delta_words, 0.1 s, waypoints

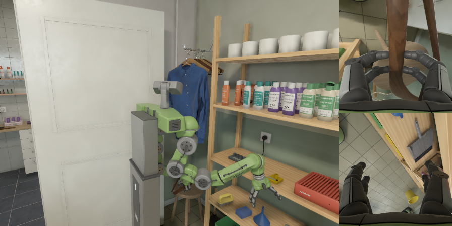R 551 697 956, 33 95 2, 95 -33 -1, 126, tips 18 -74 147, 18 74 147, -18 74 147, -18 -74 147. L 135 1046 1585, -14 95 29, -63 -31 71, 25, tips 20 22 129, 18 -19 129, -18 -19 130, -18 22 130. Camera 1580, 0 20 98, 100 -1 0

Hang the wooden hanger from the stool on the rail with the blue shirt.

R right 0 ccw 1 L left 2 up 27 near 11 tipaway 13 ccw 6 tipleft 1 close 15t498483491i500526483m500527483r500472482
